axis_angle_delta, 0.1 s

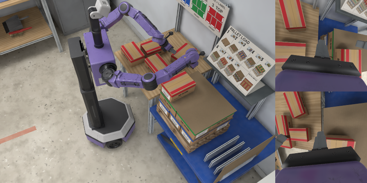R 649 -252 331, 23 34 -91, 38 -89 -23, 0. L 589 -81 327, 63 -11 -77, 13 -96 24, 0. Base. Camera -43 -1357 1705, 15 58 -80, 96 -27 -2

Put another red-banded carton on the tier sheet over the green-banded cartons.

right position: 0.7 0.4 -0.5; rotation: -0.68 0.73 0.00 0.6
left position: 0.7 0.3 -0.5; rotation: -0.09 0.92 0.38 0.6; gripper: 0.0
base: 3.9 0.1 4.3
